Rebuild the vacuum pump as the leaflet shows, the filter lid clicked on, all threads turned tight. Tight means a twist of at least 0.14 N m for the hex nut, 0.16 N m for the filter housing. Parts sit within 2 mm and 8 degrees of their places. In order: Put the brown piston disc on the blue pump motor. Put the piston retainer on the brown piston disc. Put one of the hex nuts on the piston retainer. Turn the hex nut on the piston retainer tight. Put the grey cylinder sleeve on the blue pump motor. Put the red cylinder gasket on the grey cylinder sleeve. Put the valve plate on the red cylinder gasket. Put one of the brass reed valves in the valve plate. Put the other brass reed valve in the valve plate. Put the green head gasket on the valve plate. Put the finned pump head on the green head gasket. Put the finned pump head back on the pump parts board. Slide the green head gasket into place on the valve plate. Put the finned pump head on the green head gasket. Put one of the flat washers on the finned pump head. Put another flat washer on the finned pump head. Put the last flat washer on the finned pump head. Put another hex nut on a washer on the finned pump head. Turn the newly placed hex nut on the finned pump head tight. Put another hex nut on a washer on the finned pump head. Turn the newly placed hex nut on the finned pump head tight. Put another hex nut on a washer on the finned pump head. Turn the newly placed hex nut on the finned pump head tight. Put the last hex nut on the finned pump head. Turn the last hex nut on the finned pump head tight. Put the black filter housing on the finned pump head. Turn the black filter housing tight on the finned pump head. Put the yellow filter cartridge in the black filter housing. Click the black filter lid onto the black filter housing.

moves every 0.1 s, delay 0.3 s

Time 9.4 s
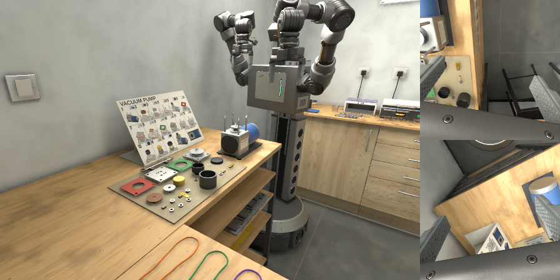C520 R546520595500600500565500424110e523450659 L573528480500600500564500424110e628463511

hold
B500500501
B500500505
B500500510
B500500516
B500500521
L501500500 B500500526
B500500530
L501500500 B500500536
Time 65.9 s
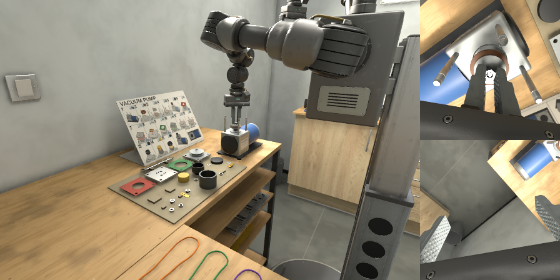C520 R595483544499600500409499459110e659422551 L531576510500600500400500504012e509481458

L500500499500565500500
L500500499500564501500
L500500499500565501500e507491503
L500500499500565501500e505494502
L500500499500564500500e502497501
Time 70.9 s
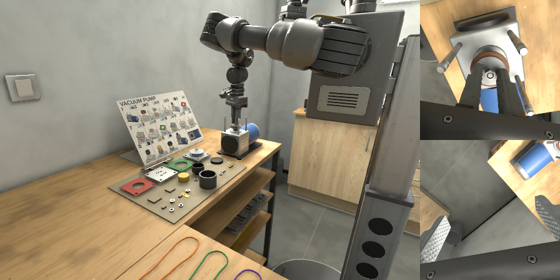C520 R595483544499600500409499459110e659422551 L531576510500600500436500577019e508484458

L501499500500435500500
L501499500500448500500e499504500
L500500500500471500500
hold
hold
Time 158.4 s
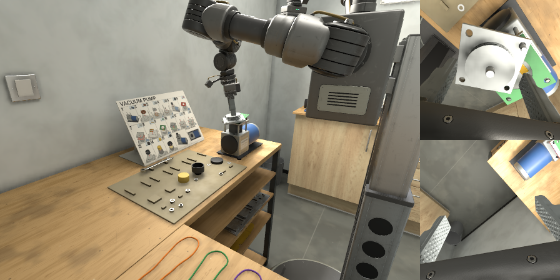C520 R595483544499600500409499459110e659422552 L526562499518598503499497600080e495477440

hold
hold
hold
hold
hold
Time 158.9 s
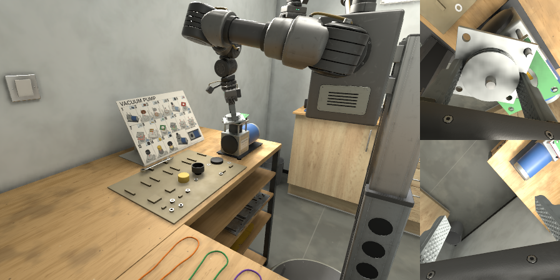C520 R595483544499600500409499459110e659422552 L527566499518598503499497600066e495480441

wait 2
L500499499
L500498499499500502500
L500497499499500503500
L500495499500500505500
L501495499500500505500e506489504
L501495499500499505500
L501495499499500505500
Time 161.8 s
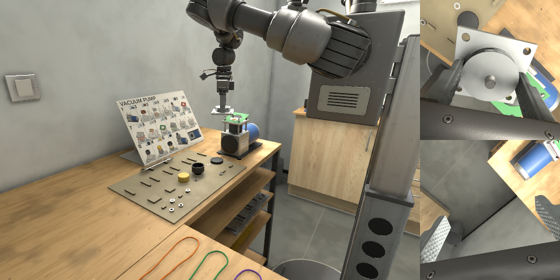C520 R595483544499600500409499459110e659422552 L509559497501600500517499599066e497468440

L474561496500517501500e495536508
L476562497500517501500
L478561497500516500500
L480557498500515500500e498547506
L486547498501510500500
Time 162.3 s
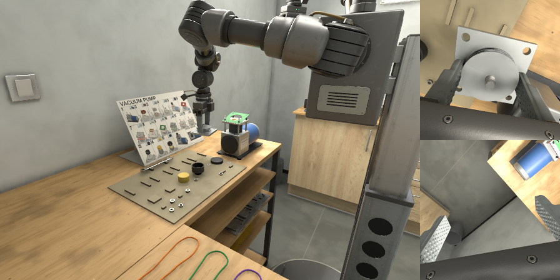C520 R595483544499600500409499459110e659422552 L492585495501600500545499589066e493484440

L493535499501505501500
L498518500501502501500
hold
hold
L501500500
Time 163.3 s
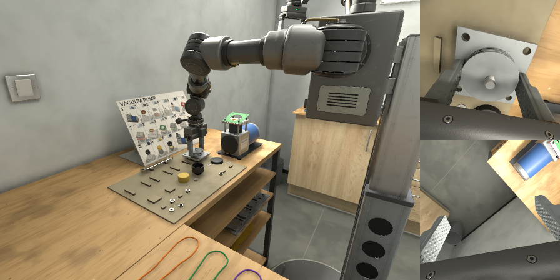C520 R595483544500600500409500459110e659422551 L486606494500600501558499581066e493501442

Le499506499
hold
hold
L500500499
hold
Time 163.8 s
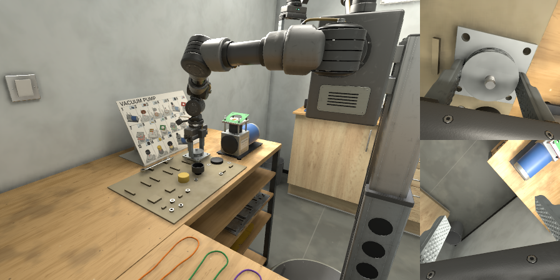C520 R595483544500600500409500459110e659422552 L486607494500600501558499581066e493503442

L500500500500500500510
hold
hold
hold
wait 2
L500491499
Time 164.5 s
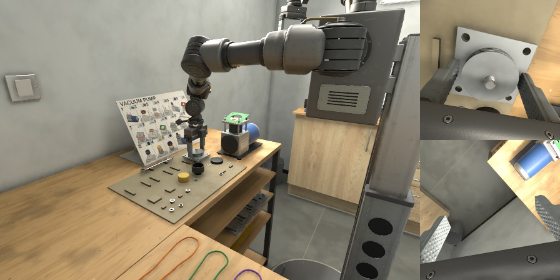C520 R595483544499600500409499459110e659422552 L486607494500600501558499581076e493503442

L501480500500501500500
L504463502501509501500
L509450503502519502526
L514440505503530504500
L517438506504536504500
L519437508506540504500e505444487
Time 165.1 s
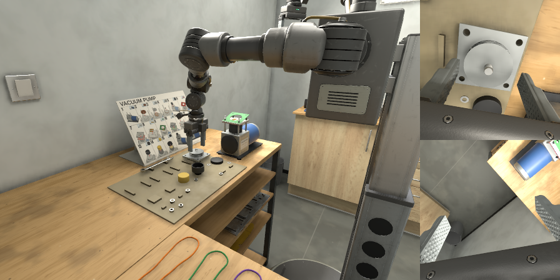C520 R595483544500600500409500459110e659422552 L487595495499600502567499574076e492493440

L521440508506540503500
L528448509506540502500
L536459512506540500500
L547474516507541499500
L556487519507540499500
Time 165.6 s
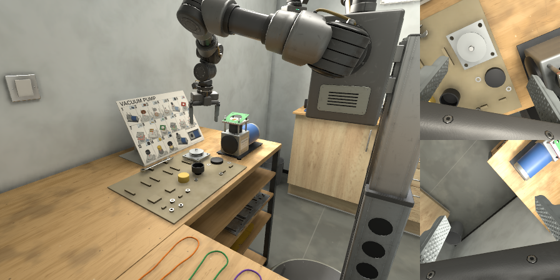C520 R595483544499600500409499459110e659422552 L497566498497599513598500518102e494468434

L561497519507539498500
L558502518506536498500e512500519
L542510512504526498500e509505517
L525515507502515498500
L510513502
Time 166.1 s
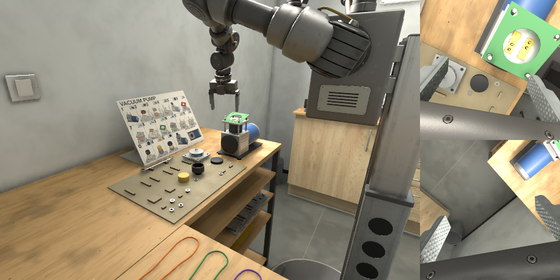C520 R595483544500600500409499459110e659422552 L523559507511597522588500453102e499463438

hold
L499501500
hold
hold
L502505502500500501500
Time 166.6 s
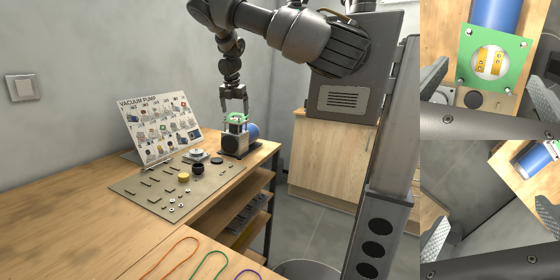C520 R595483544500600500409500459110e659422552 L530564508516596522581500442102e500466442

L502510503
L502514504
L502513503
L502509502
L501504500500500500486
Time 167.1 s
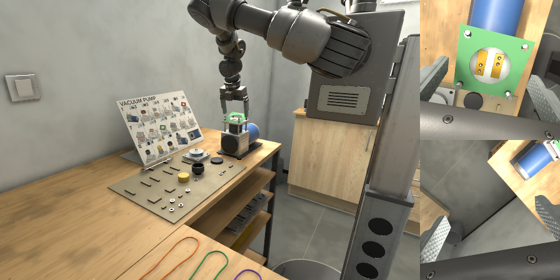C520 R595483544499600500409499459110e659422552 L530567510515596522581500442102e500468444

hold
hold
hold
hold
hold
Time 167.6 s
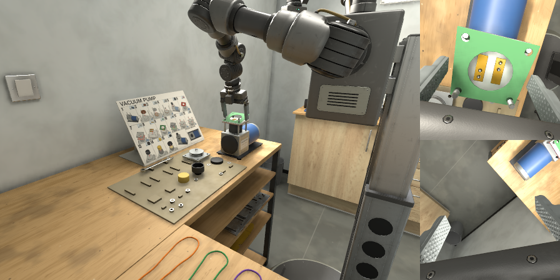C520 R595483544499600500409499459110e659422552 L531569510515596522581500442092e500470445

L500500500500500500496
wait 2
L500499500498500501500
L500497500495499503500
L500496500493499505500
L499496500492500506500
L500497499492501506500
L499497499492500506500
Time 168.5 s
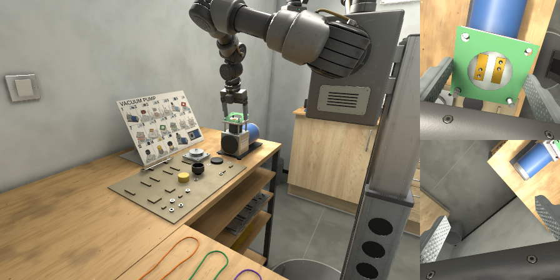C520 R595483544500600500409500459110e659422552 L531568510513598518582500442091e504468448

L499497499493500506500
L499497500492500506500
L500498499494500505500
hold
hold
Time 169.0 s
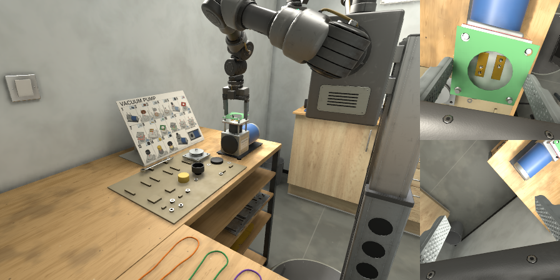C520 R595483544500600500409499459110e659422552 L531567510503600505581501442091e513465456

hold
hold
hold
L500501500499500500500
L500502500498500500500
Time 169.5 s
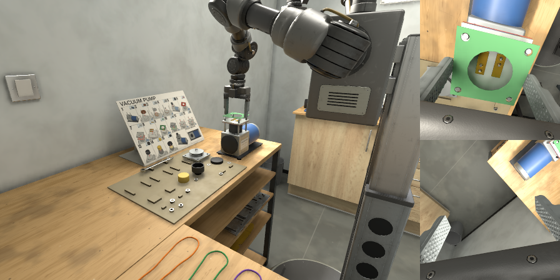C520 R595483544499600500409499459110e659422552 L531566510499600501581501442091e516464458

L500504500
L500505500
L500506500
L500506500
L500506499
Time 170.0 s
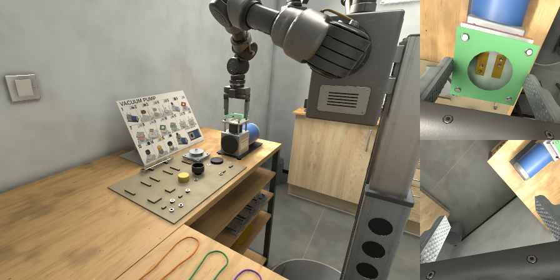C520 R595483544499600500409499459110e659422552 L531568510499600499581500442091e516465459

L500507499
L500507500
L500506500
hold
hold
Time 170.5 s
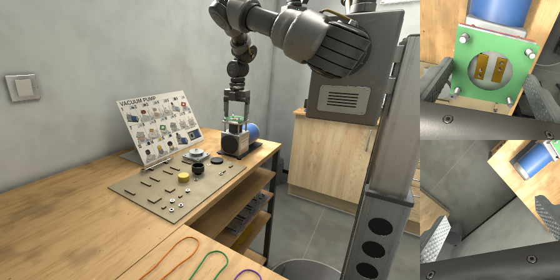C520 R595483544499600500409499459110e659422552 L531571510499600499581500442091e516467460

hold
L500500500500500500510
L500500500500500500507
hold
hold
hold
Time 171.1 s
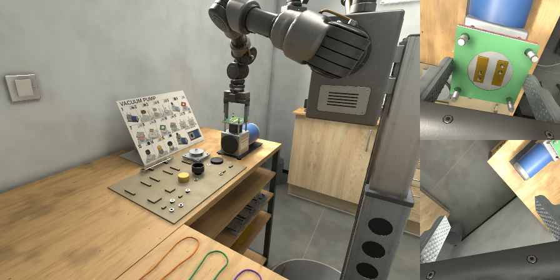C520 R595483544499600500409499459110e659422552 L531572510499600499581500442098e516468460

hold
L500487499
L497474498
L481469493
L463475486
L448492481
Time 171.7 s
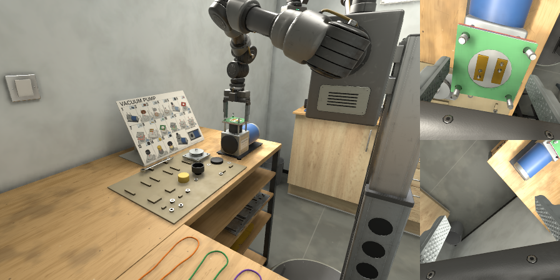C520 R595483544499600500409499459110e659422552 L530566510499600499581500442098e516465458

L443511479500500499482
L446531481
L452543484501500500500e471535486
L459550485e470549488
L461551485e472554487
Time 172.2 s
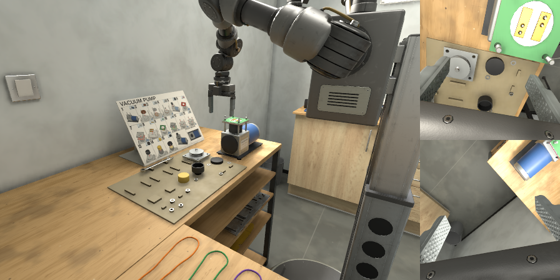C520 R595483544499600500409499459110e659422552 L508566502500600499581499442084e505464448

L463551485e479550489
L466549487e485547491
L476542491e490540494
L487532495e496530498
L496517499e499516500
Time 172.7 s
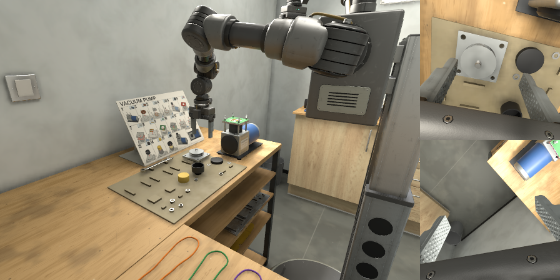C520 R595483544499600500409499459110e659422552 L489591495500600500581500442080e494488443

hold
L500499501
hold
hold
L500505500
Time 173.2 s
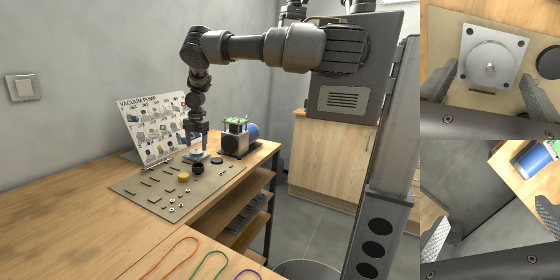C520 R595483544499600500409499459110e659422551 L486600494500600500581500442080e493496442

L501511500
L501518500
L501520500
L500515500e500518500
L500507500500500500477
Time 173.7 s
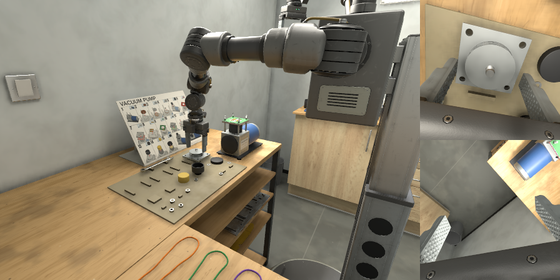C520 R595483544499600500409499459110e659422551 L486603494500600500581500442080e493499443

hold
hold
hold
hold
hold
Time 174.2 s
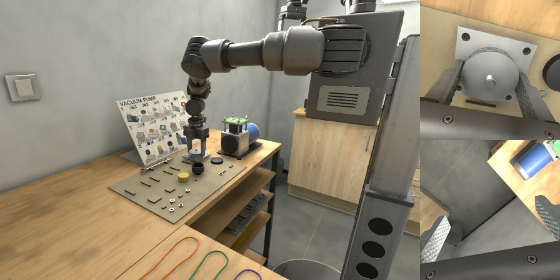C520 R595483544499600500409499459110e659422552 L486607494500600500581500442066e493504443

L502486500
L505470501
L511451504
L517439506
L522431508
L524429509
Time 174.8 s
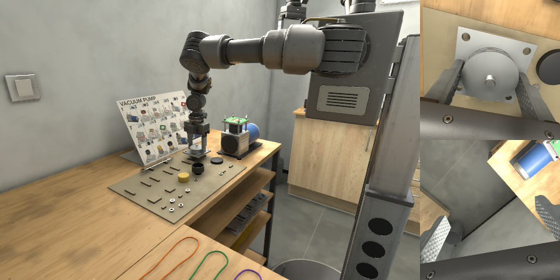C520 R595483544500600500409500459110e659422552 L488598494500600500581500442066e492496441

L527431510
L532436512
L544451516
L557469520e527473523
L565486523e531482530
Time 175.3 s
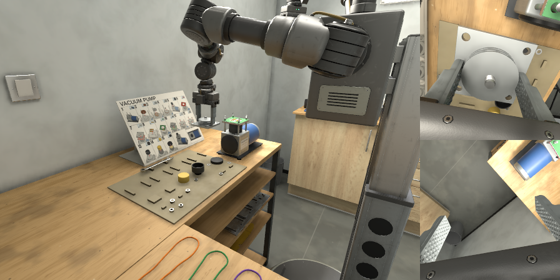C520 R595483544500600500409500459110e659422552 L500565499500600500581500442066e496474441

L564496523e531492532
L550509518e523505527
L531516511
L513514504500500499500
hold
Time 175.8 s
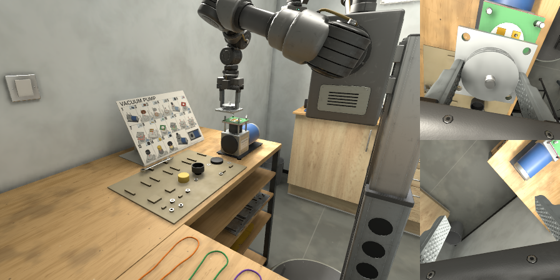C520 R596483544499600500409499459110e659422552 L528558509499600500581500442066e509467454

hold
hold
hold
hold
L500501501500501500500
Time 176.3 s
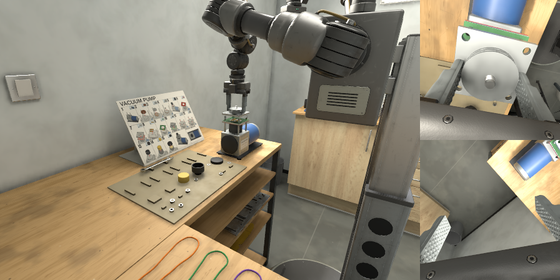C520 R595483544500600500409500459110e659422552 L531562510500600500581500442066e511470456

L500502501
L500504500
L500504500501500501500
L500505499
L500504500
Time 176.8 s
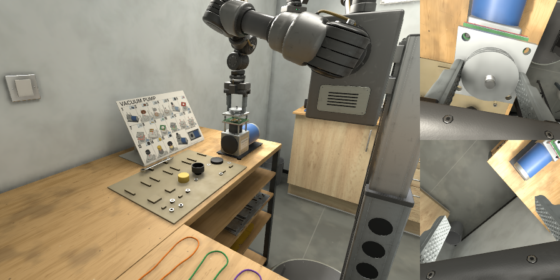C520 R595483544500600500409500459110e659422552 L531563510500600499581500441066e511471457

L500505500
L500505500
L500505499
L500504499
L501504500
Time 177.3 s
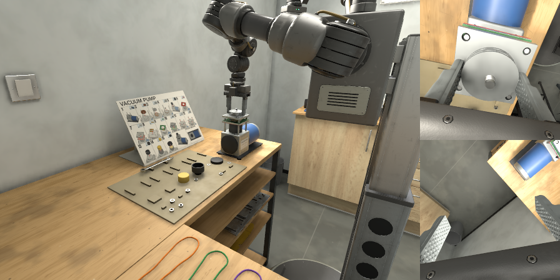C520 R595483544499600500409499459110e659422552 L531565510499600500581501441066e510472457

L501505500
L501507500500500500500
L500499500
hold
hold
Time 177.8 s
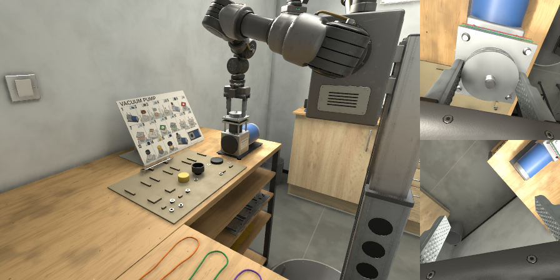C520 R595483544499600500409499459110e659422552 L531567510500600500581500441066e510474457

hold
hold
hold
hold
L501499500500500499500
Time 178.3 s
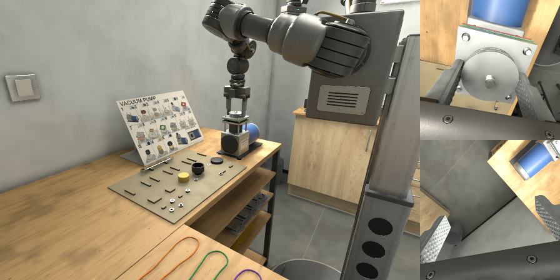C520 R595483544499600500409499459110e659422552 L531567510500600500581500441066e510473457

hold
L501501500
L500504500
L500505500
L500504500
hold
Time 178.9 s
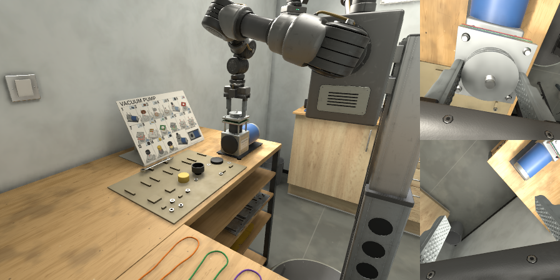C520 R595483544499600500409499459110e659422552 L531567510500600500581500441066e510474457

hold
hold
L500500499501500500510
L500500499500500500507
hold
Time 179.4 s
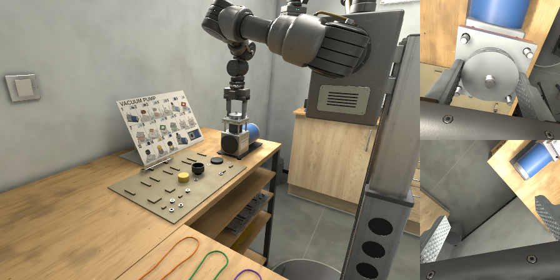C520 R595483544499600500409499459110e659422552 L531569510500600500581500441066e510475457

L500500500
hold
hold
hold
hold
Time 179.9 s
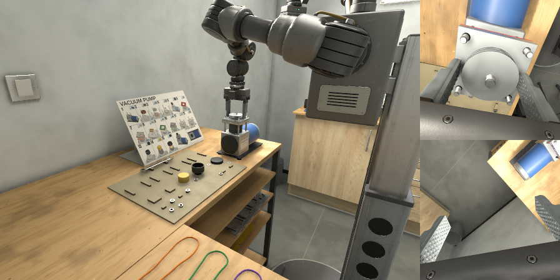C520 R595483544499600500409499459110e659422552 L531569510500600500581500441073e510475457

L500491500
L499481498
L491469489501501500500
L480468477500502500500
L468490465500503500500
L462521457500504500460
L461544456500504500460
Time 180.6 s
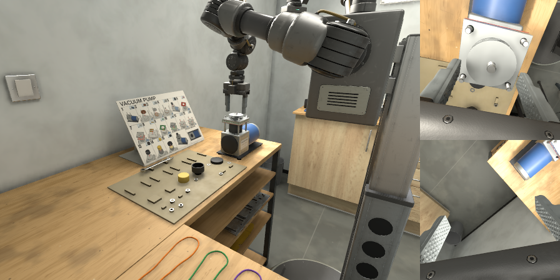C520 R595483544499600500409499459110e659422552 L528559507500600501580500440073e507468452

L462553459499504500460
L465557462499504500500
L468558464500504500473
L473561468500504500500e482539479
L477562473500503500500
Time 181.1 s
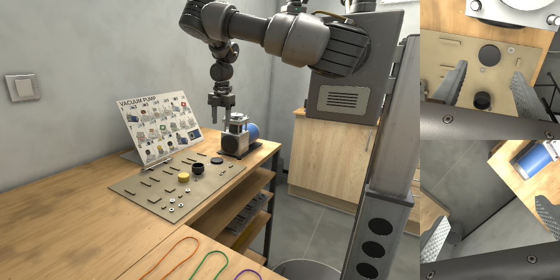C520 R595483544500600500409499459110e659422552 L509577487500600500576500435043e491479436

L484553483500503501500
L491541491
L497523498
hold
hold
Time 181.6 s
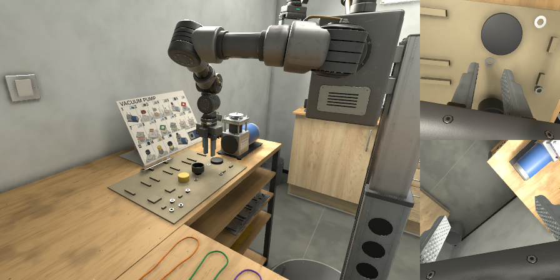C520 R595483544500600500409500459110e659422552 L500604476500600500572500431030e486497429

hold
hold
L500505498
L501510497
L501514497
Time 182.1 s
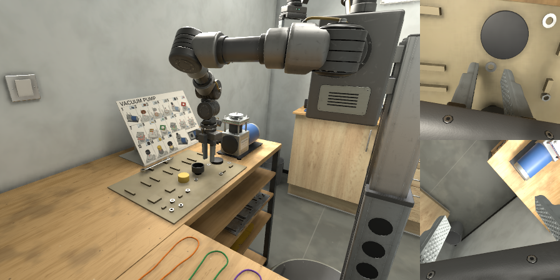C520 R595483544499600500409499459110e659422552 L500606476500600500572500431030e486499429

L500513499e500514499
L500509499e499513496
L500504500500500500483e499510496
hold
hold
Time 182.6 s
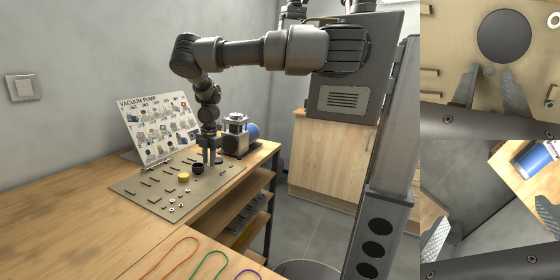C520 R595483544499600500409499459110e659422552 L500612475500600500572500431030e486504429

hold
hold
hold
L500500500500500500497
hold
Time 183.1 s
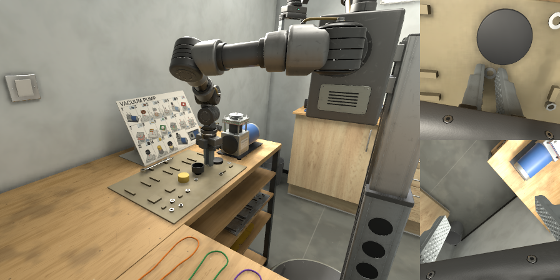C520 R595483544499600500409499459110e659422552 L500612475500600500572500431015e485505428

hold
L500493499
L501482500
L504463504500503500500
L510447509500506500500
L518437515500509500500
L524435520500510500500
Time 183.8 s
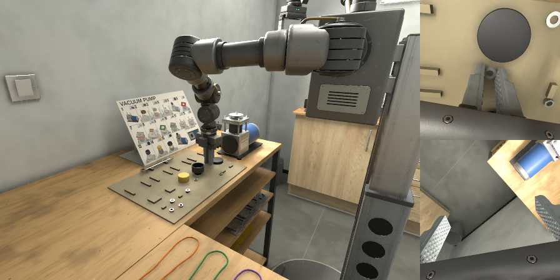C520 R595483544500600500409499459110e659422552 L500607475500600500572500431015e485500428

L530437525500511500500
L533441528499511500500
L536444531499511500500
L539448533500511500500
L544457537500511500500e536467533
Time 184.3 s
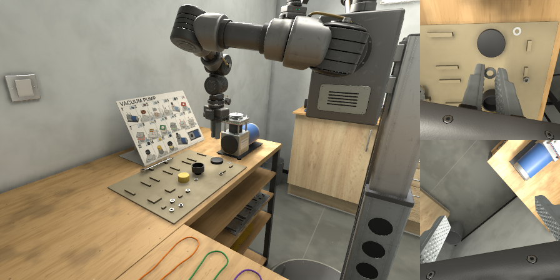C520 R595483544500600500409500459110e659422552 L511577484500600501560501420015e491479435

L548470541500512499500
L551487544500512499500
L549502542500511500500
L535517530500508500500
L519524516500504500500
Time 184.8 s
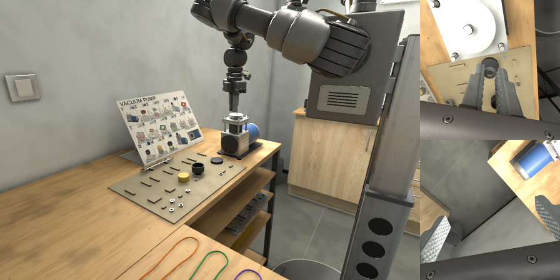C520 R595483544499600500409500459110e659422552 L534556504500600500542500409015e508465452

L506519505
hold
hold
L499500499
hold
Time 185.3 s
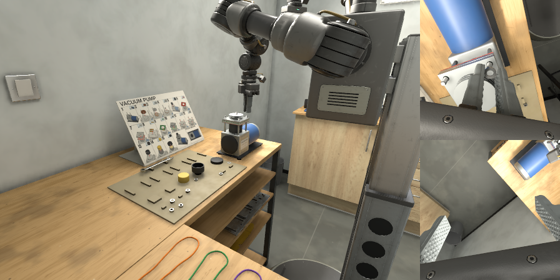C520 R595483544499600500409499459110e659422552 L544564512500600500535500406015e517471462

hold
L499501499
L499503499
L499504499
L500505500
